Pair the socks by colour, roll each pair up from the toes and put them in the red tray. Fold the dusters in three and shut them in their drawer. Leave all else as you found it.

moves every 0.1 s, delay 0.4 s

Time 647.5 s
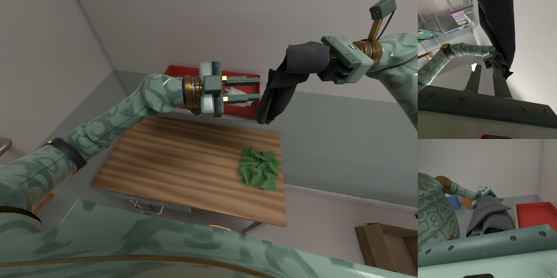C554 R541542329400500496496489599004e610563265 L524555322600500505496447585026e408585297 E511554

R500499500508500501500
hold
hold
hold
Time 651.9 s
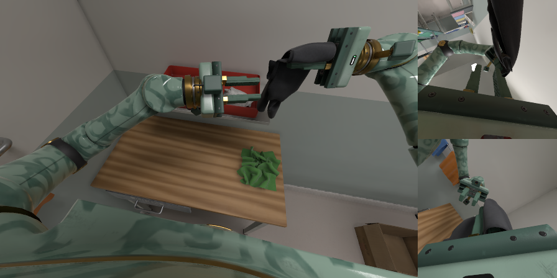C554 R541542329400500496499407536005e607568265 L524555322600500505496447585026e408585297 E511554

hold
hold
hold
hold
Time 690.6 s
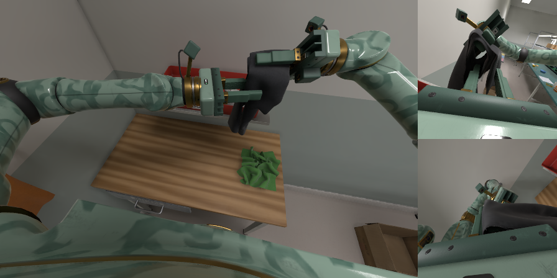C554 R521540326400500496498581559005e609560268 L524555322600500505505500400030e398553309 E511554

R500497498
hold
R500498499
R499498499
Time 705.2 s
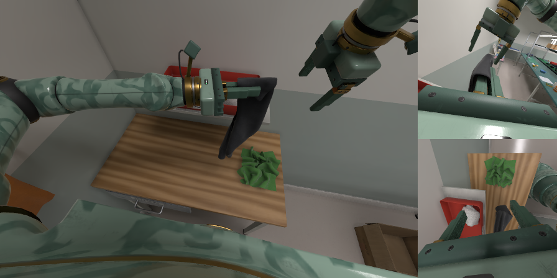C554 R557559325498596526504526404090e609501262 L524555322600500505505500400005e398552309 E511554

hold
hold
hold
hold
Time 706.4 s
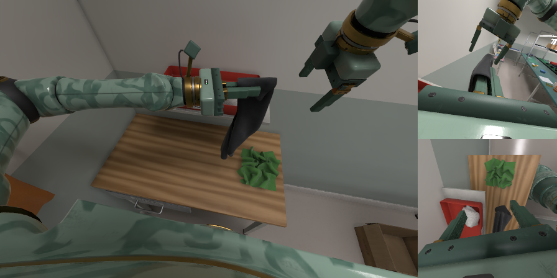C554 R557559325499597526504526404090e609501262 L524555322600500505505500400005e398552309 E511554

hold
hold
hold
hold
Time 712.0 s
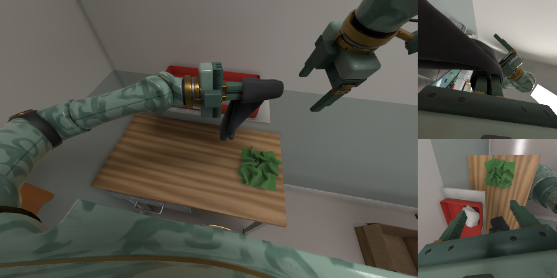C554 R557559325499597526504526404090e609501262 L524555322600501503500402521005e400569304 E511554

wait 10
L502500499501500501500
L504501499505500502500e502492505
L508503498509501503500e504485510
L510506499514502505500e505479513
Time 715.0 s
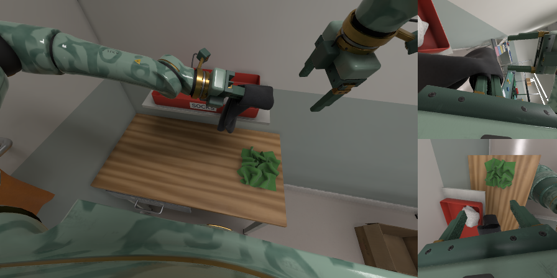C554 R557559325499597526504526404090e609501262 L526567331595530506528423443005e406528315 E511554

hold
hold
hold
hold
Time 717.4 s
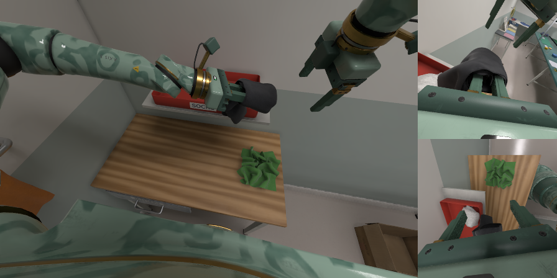C554 R557559325499597526504526404090e609501262 L526567330595530506508496400017e406528315 E511554

hold
L500499499501500500500
hold
L499499500504501500500
L499500500510503500500
L500500499519506501500
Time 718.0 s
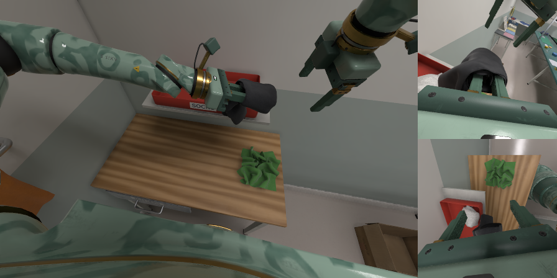C554 R557559325499597526504526404090e609501262 L526567330595530506508496400017e406528315 E511554

L500500499527509502500
L500499499533511503500
L500500500537512503500
L500500500539512503500
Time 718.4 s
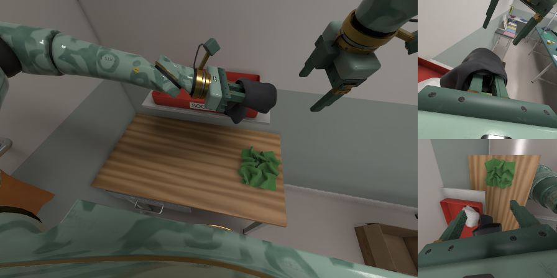C554 R557559325499597526504526404090e609501262 L526567330595530507503511401017e406529315 E511554

L500499499539512503500
L500499499539513503500
L500500499539513503500
L500500500539513503500
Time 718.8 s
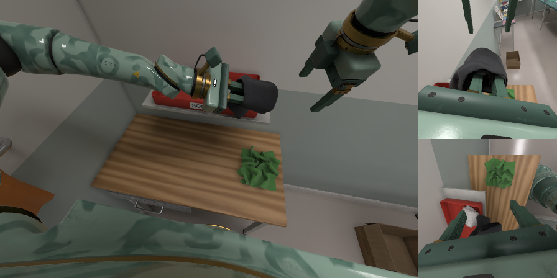C554 R557559325499597526504526404090e609501262 L526567331595530506487559421017e406529315 E511554

L500500500539512503500
L500500500539512503500
L500499499539513503500
L499499499539513503500
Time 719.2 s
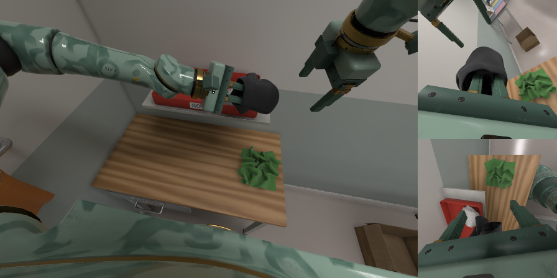C554 R557559325499597526504526404090e609501262 L526567330595530506473591470017e406528315 E511554

L499499500539512503500
L500500500539512503500
L500500499539513503500
L500500499539513503500
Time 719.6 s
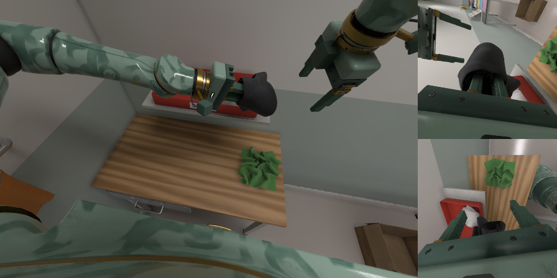C554 R557559325499597526504526404090e609501262 L526567330595530506469590530017e406528315 E511554

L500499500539513503500
L500499500537512503500
Re500500500 L500500500535511502500e499501500
Re500500500 L500500499529509502500e500501500
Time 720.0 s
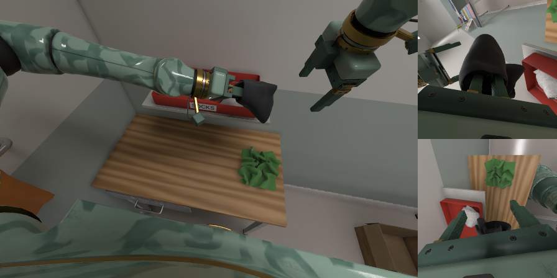C554 R557559325499597526504526404090e609501262 L526567330595530506477557579017e406528315 E511554

L500500500522507502500
L499499500513504501500
hold
L500499500501500500500
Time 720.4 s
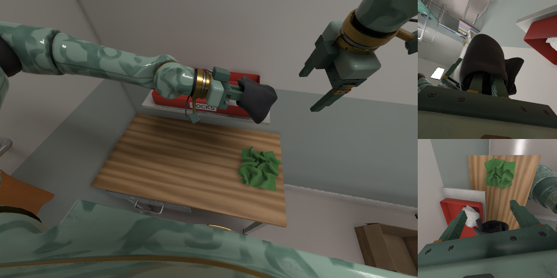C554 R557559325499597526504526404090e609500262 L526567330595530506490510599017e406529315 E511554

hold
hold
hold
hold
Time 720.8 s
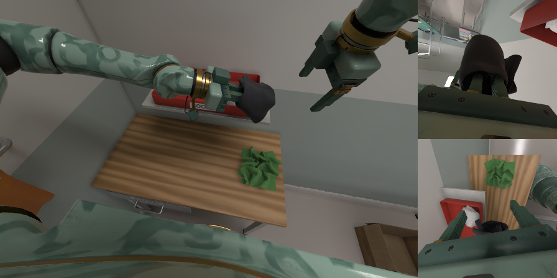C554 R557559325499597526504526404090e609501262 L526567330595530506494499600017e406528315 E511554

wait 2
R496500503498500501500
R491500507496499503505
R487501510493499505500
R484501512491499506505
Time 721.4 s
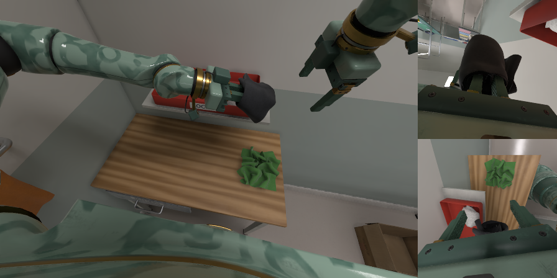C554 R557559325499597526504526404090e609501262 L526567331595530506494499600017e406528315 E511554

R481501512489498507500
R479502510488498508505
R479502507488498509500
R480502505488498510505
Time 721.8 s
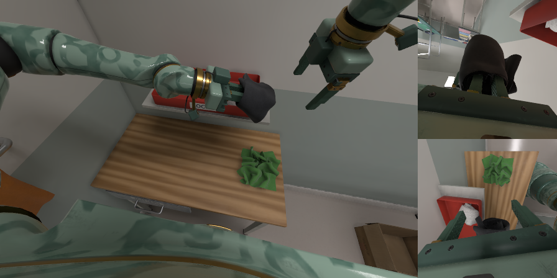C554 R553560329493598519504519402100e605502268 L526567331595530506494499600017e406529315 E511554

R481502503488498509500
R483504500488498508500
R484507496493498505500
R486511493498499502500
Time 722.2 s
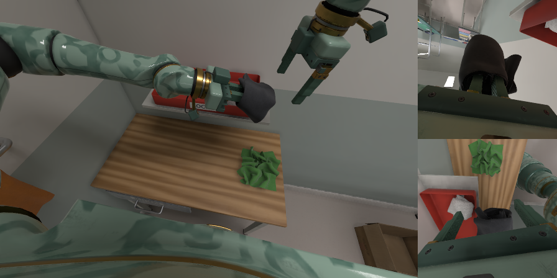C554 R545560333481598501506502400110e598506276 L526567331595530506494499600017e406529315 E511554

R487514490
R489517489501501501500 L500499498500500500497
R490518491504501501500
R490519495506502501500 L500500500500500500497
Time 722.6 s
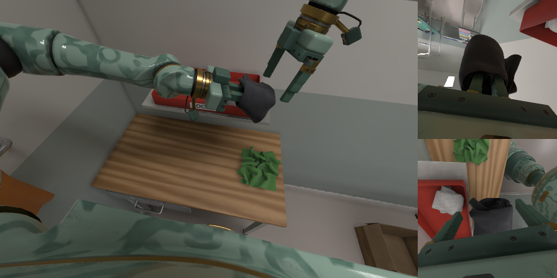C554 R538563333472595487510490401110e593509280 L526567331595530506494499600017e406529315 E511554

R491517497506502501500
R492515498505502501500 L500499499500500500497
R495511499505501500500
R497508500 L500500499500500500503
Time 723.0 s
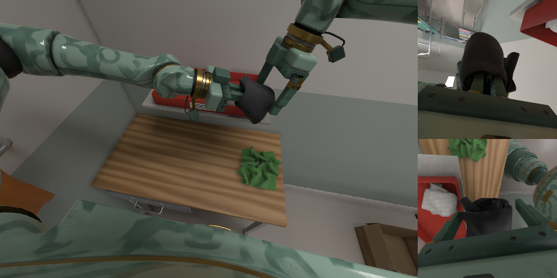C554 R533570329471595491509493401110e596513280 L526567330595530506494499600011e406529315 E511554

R498505500502500500500
L500499500
hold
hold
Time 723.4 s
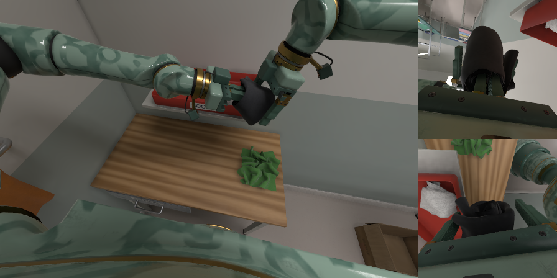C554 R530576329471596499506501400110e597516281 L526567330595530506494499600007e406529315 E511554

hold
hold
hold
R500500500500500500495
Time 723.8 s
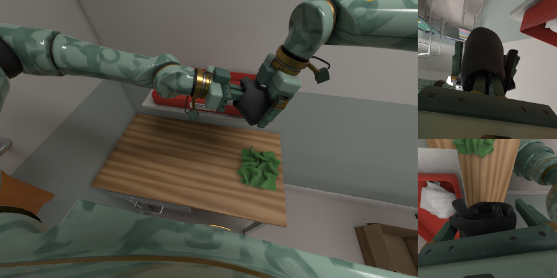C554 R530577329471596500506502400110e597516281 L526566330595530506494499600009e406529315 E511554

R500500501
R499501501
R499501501500500500495
R499501501
R500500501500500500495
R500500500
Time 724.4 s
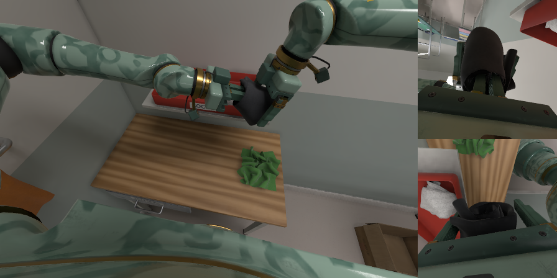C554 R530577330471596500506502400105e597516281 L526566330595530506494499600009e406529315 E511554

R500500499500500500495
hold
R500499499500500500495
hold
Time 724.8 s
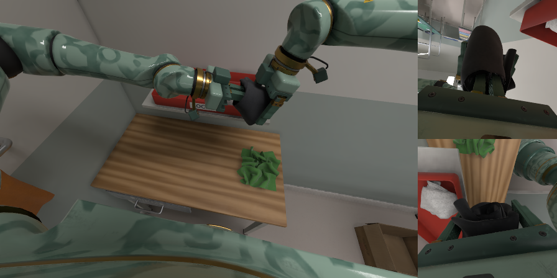C554 R530578330471596500506501400095e597517281 L526566330595530506494499600009e406529315 E511554

R500499500500500500495
hold
R500500500500500500495
hold
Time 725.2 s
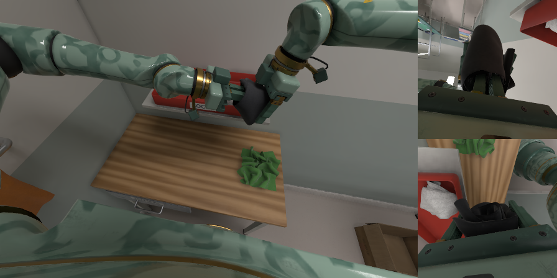C554 R529578330471596499506501400085e597517281 L526566330595530506494499600009e406529315 E511554

R500500499500500500495
hold
R500499499500500500495
hold
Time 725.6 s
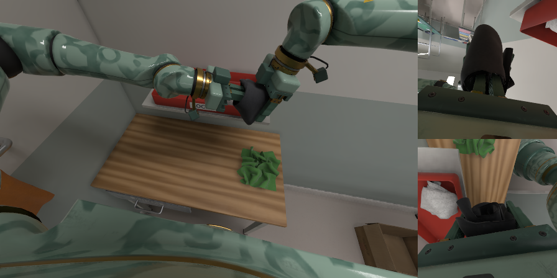C554 R530578330471596499506501400075e597517281 L526566330595530506494499600009e406529315 E511554

R500499500500500500495
hold
R499500499500500500495
hold
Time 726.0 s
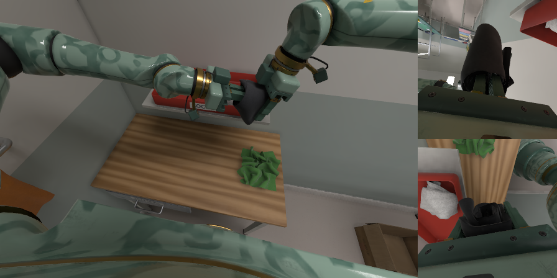C554 R530578330471596499506501400065e597517281 L526566330595530506494499600009e406529315 E511554

R500500499500500500495
hold
R500499500500500500495
hold
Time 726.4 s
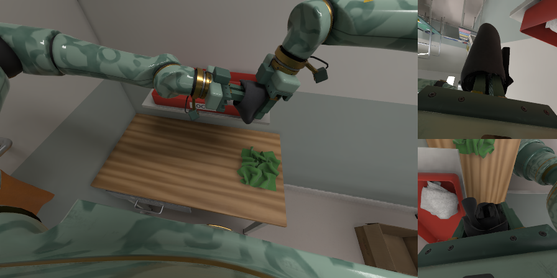C554 R529578330471596499506501400055e596517281 L526566330595530506494499600009e406529315 E511554

R500499500500500500495
hold
R500500499500500500495
hold
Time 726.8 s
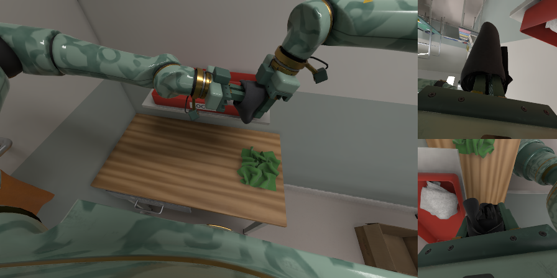C554 R529578330471596499506501400045e596517281 L526566330595530506494499600009e406529315 E511554

R500500499500500500495
hold
R500499500501500500495
hold
